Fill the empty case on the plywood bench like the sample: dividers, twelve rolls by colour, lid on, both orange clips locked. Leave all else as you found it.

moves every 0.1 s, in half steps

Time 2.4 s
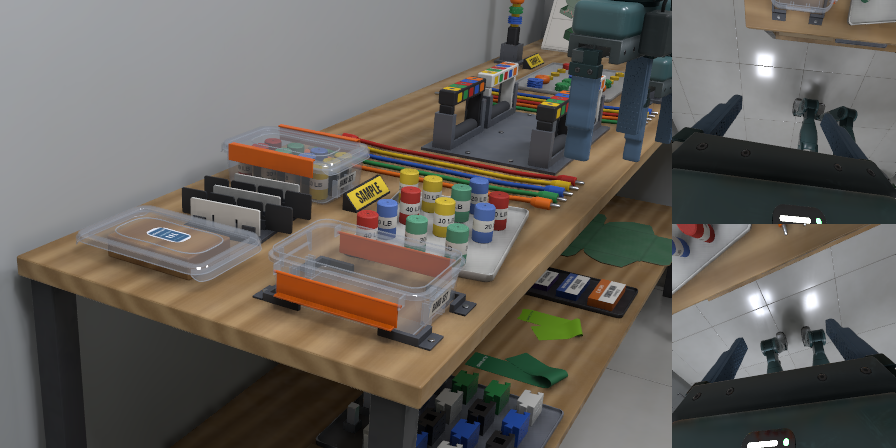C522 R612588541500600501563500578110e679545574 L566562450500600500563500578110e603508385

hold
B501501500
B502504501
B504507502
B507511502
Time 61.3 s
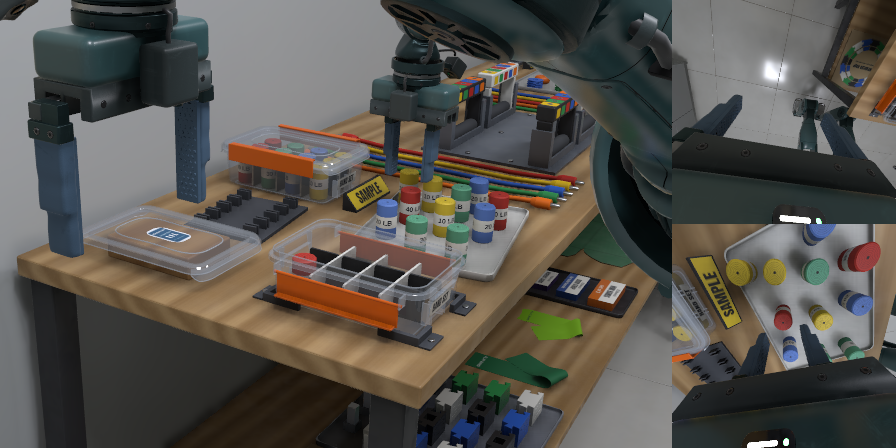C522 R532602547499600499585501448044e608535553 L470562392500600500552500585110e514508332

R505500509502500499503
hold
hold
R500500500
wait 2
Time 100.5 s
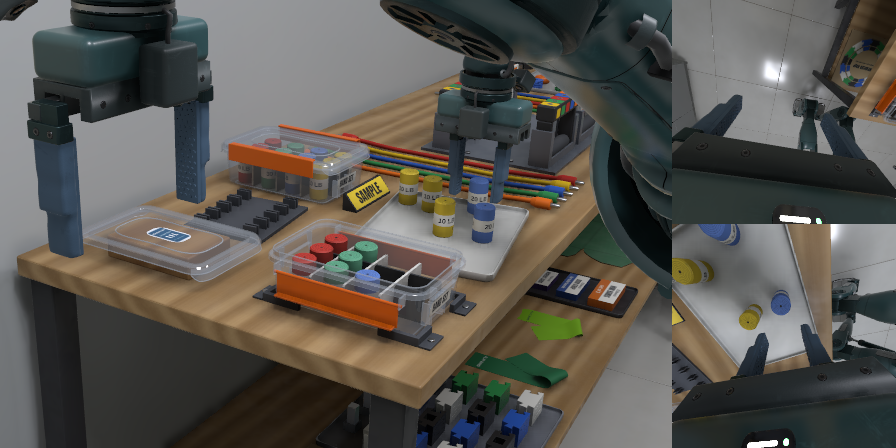C522 R554602530499600499586500448047e622530554 L470562392500600500552500585110e514508332

R538504548
R520502528
hold
hold
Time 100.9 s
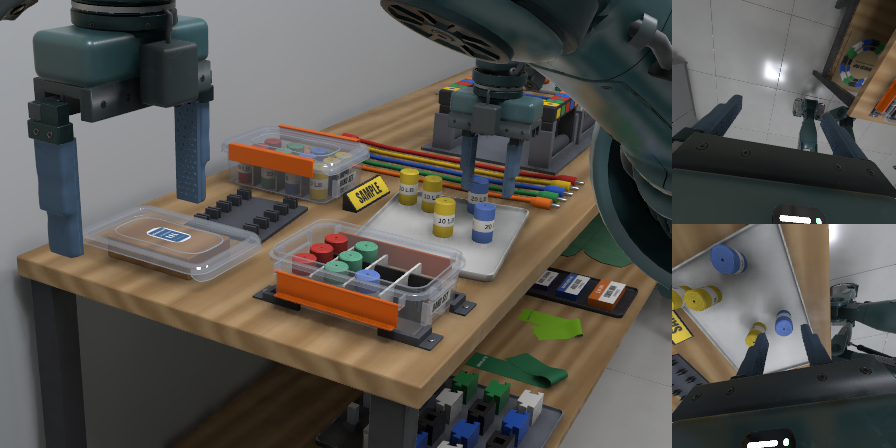C522 R558603535499600499586500449047e630533554 L470562392500600500552500585110e514508332

hold
R500518500502500499494
R502534499e489504501
R500536500e489502501
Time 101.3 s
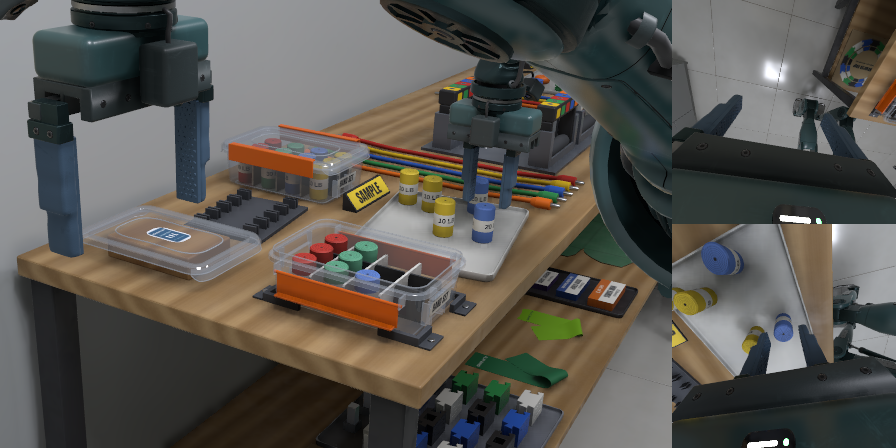C522 R558607535500600500586500449041e628533554 L470562392500600500552500585110e514508332

R500526500
R500516500
hold
R500500500
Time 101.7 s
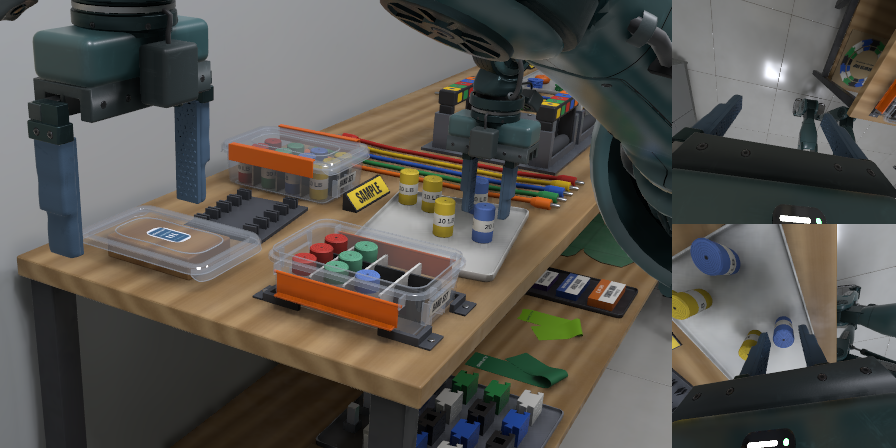C522 R558610535500600500586500449041e627534554 L470562392500600500552500585110e514508332

R500498500500502500482
hold
hold
hold
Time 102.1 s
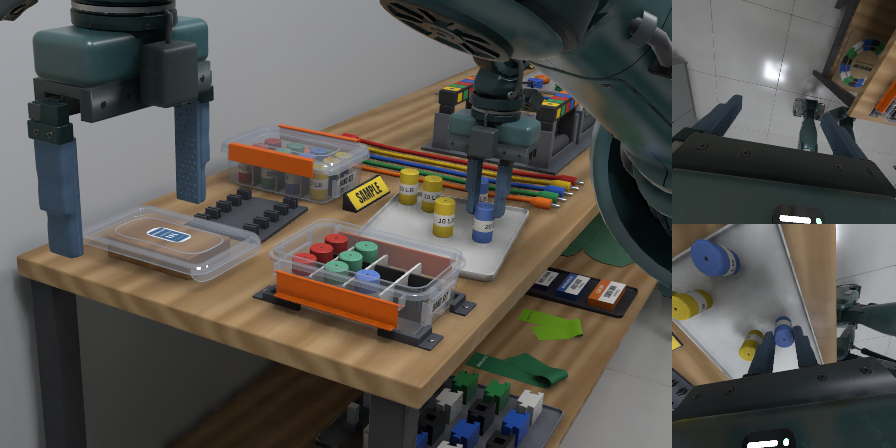C522 R558610535500600500585500448026e627534554 L470562392500600500552500585110e514508332

hold
hold
R500466500500498500495
R499432498
R493414492500500500500
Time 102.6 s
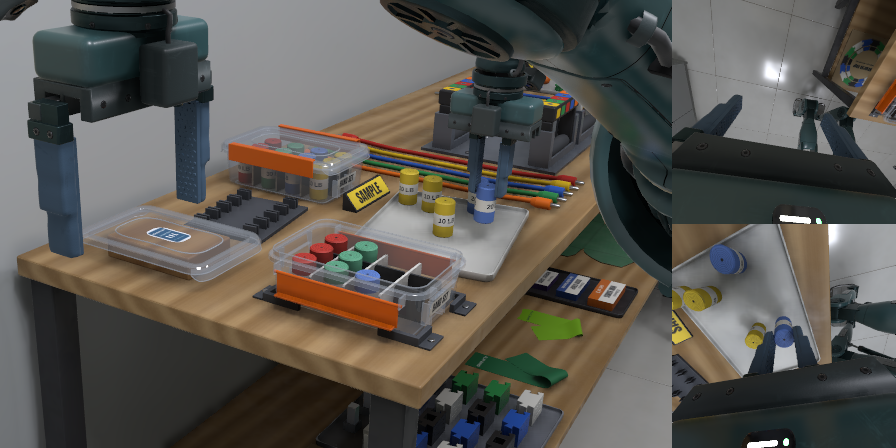C522 R558600535500600500586500448026e629532554 L470562392500600500552500585110e514508332

R482416480
R464446456e456462494
R448480430e425464493
R440496419e409470488
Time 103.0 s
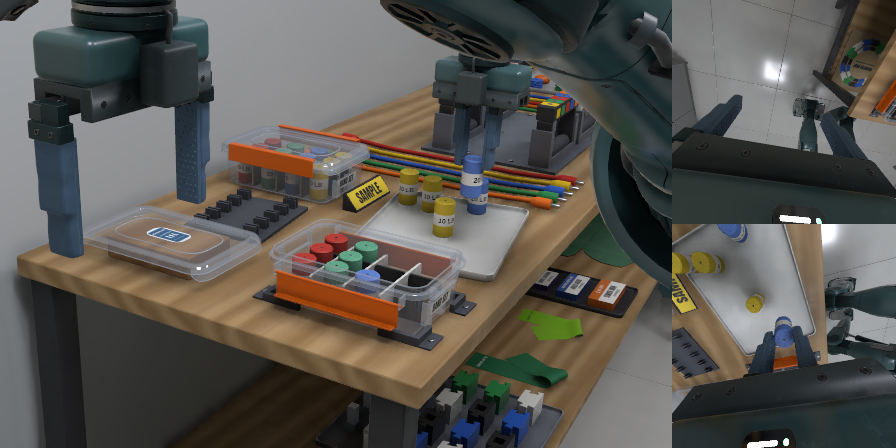C522 R549591523500600501586500448026e620525553 L470562392500600500552500585110e514508332

R437500418e406474483
R438502420e404478475
R438502420498500501500e409484470
R438500420e410488465
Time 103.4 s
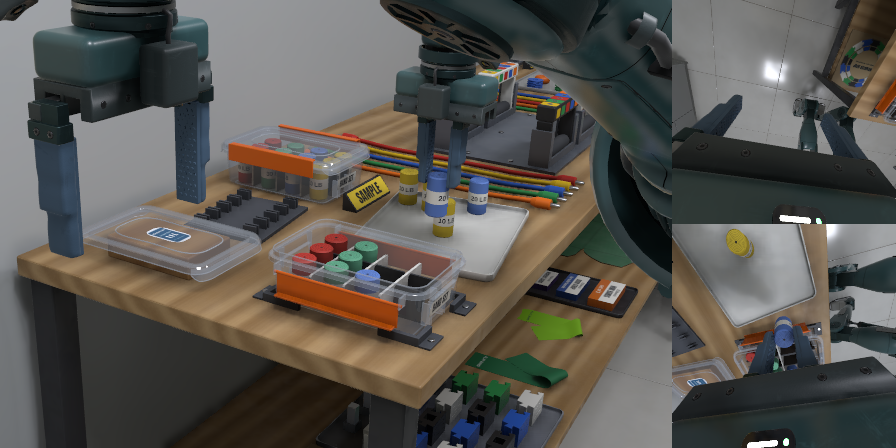C522 R535591506500600500586500448026e599520547 L470562392500600500552500585110e514508332

R437500418e411490458
R438502420e415492453
R440504423
R454518441
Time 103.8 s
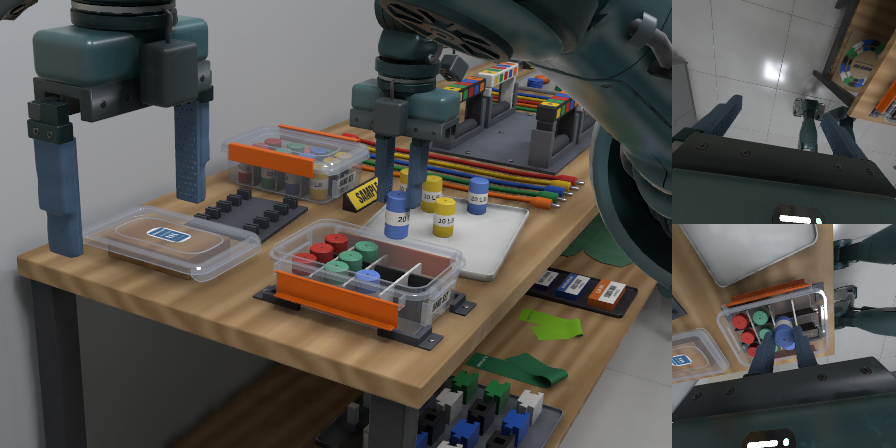C522 R524591490500600500586500448026e580518537 L470562392500600500552500585110e514508332

R472530461
R488524482
hold
hold
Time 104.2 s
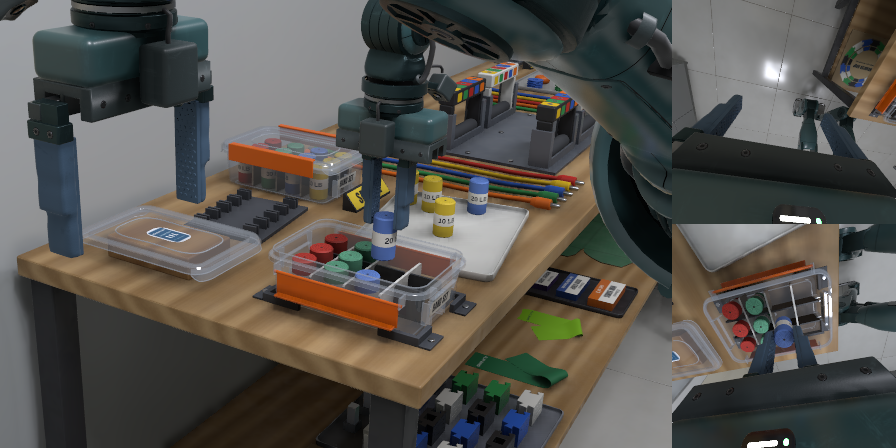C522 R520596485500600500586500448026e575521533 L470562392500600500552500585110e514508332

hold
hold
hold
R498520501
R498540501
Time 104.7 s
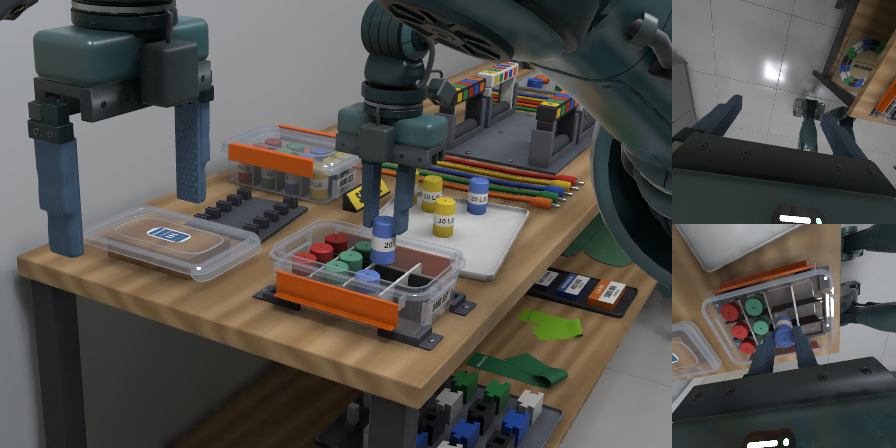C522 R520597485500600500586500448026e574521533 L470562392500600500552500585110e514508332

R500550500
R500548500
R501542497
R500534500500500500510
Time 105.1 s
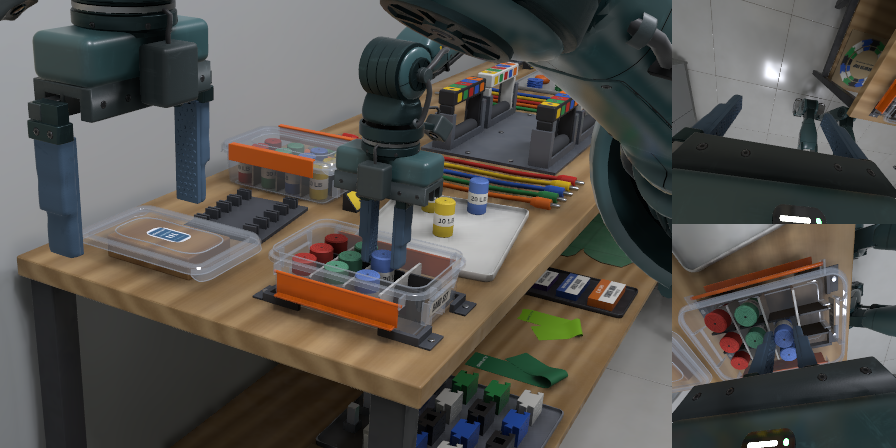C522 R520608485500600500586500448026e572527533 L470562392500600500552500585110e514508332

R500520500500500500505
hold
R500500500
hold
hold
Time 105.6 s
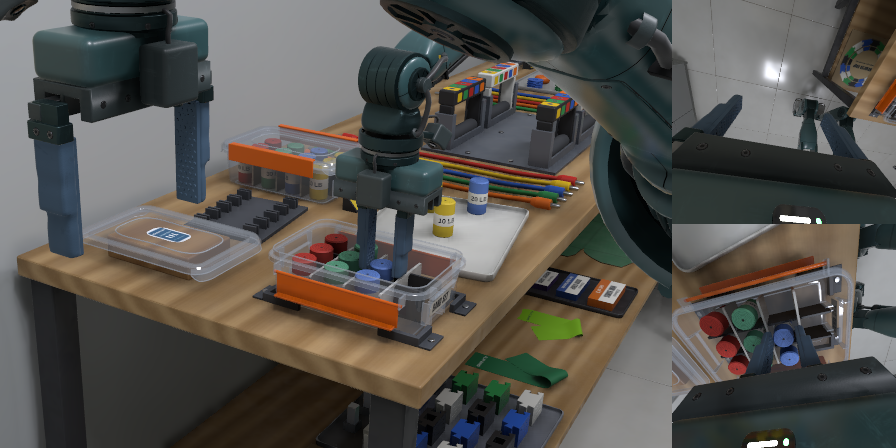C522 R520610485500600500586500448031e571528533 L470562392500600500552500585110e514508332

R500468500
R504438507e518464504
R519444535e539468522
R536468567e560482540
